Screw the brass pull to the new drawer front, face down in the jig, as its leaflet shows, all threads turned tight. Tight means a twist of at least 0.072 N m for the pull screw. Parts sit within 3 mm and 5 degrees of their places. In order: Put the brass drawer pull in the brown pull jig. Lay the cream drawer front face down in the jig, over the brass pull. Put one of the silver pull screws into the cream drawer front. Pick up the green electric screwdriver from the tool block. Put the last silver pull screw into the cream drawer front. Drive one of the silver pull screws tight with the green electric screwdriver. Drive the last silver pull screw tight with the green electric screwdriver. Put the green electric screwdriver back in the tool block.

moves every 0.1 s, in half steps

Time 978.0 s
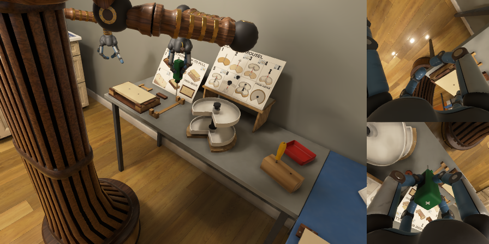C536 R507632546500600501424499565035t500472678i527501679m499527678r473500678e557558453 L377676677500600500565500576020t500520663i646500657m500481663r354500657e295585613

R590470420e498472386
R590474420e490482389
R588478416e483484396
R587484415e478486399
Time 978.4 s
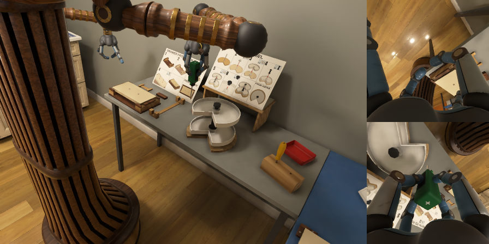C536 R527627528499600500424499565035t500472678i527501679m499527678r473500678e554554426 L377676677500600500565500576020t500520663i646500657m500481663r354500657e296585613

R586488413e473486403
R587486415e469486405
R587488415e468486420
R588492416499502498500e467490430
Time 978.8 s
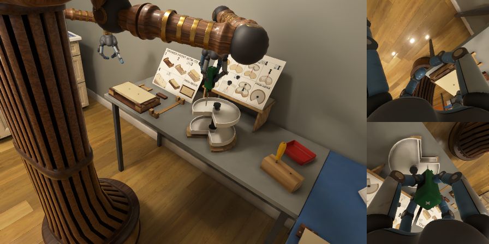C536 R547625509499600500424499565035t500472678i528501679m499527678r473500678e546551404 L377676677500600500565500576020t500520663i646500657m500481663r354500657e295586613

R590494420499506498500e470492441
R593496423499508498500i468498481e471496447
R595498426501508497500e476498461
R597498425501508497500e480496470
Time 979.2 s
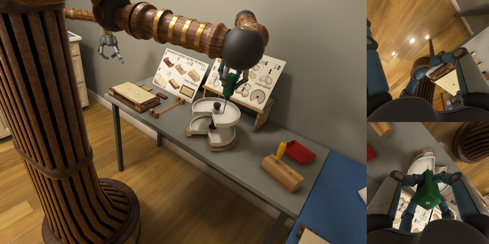C536 R568624492499600501427499568035t500472678i527501679m499527678r473500678e539551391 L377676677500600500565500576020t500520663i646500657m500481663r354500657e296585613

R594500424499508498500e485498478
R595498426499508498500e490496485
R595498426499508498500e492500488
R597496425499508496500e498496497
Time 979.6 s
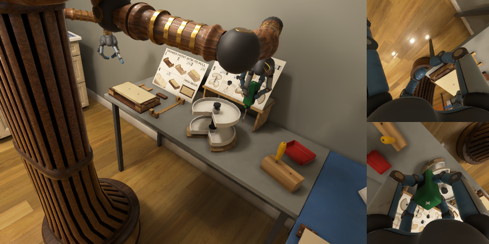C536 R590625476499600501431499572035t500472678i527501679m499527678r473500678e536551386 L377676677500600500565500576020t500520663i646500657m500481663r354500657e296585613

R595498426499508496500e500498500
R595496426499508498500e506500508
R595498426499510498500e510504515
R594498429499510496500e513504520
